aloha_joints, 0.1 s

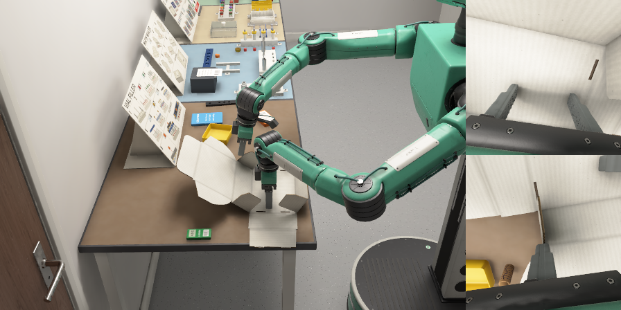R joints 85 9 -95 65 79 -78 58, 731 -5 84, 18 -1 -98, 2 100 -1, 0. L joints 70 31 -81 86 73 -87 53, 638 156 15, 0 0 -100, 2 100 0, 80. Torso joints 690. Base. Camera 657 1409 1075, 6 -81 -58, -100 -4 -5
[1.217, 0.548, -1.418, 1.499, 1.271, -1.512, 0.920, 0.72, 1.490, 0.161, -1.657, 1.127, 1.378, -1.353, 1.014, 0.00, 0.690, 0.000, 0.000, 0.000]

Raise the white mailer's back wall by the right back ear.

[1.202, 0.544, -1.424, 1.483, 1.262, -1.491, 0.915, 0.73, 1.496, 0.213, -1.675, 1.292, 1.309, -1.335, 1.133, 0.00, 0.689, 0.000, 0.000, 0.000]
